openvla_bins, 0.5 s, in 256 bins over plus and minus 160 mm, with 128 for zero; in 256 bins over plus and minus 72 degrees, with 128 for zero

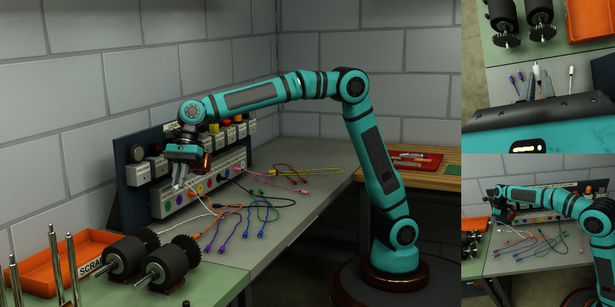R -160 93 1576, -16 96 -23, -90 -5 43, 13. Camera 668, -5 -97 -25

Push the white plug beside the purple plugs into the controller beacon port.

114 33 132 129 151 134 0
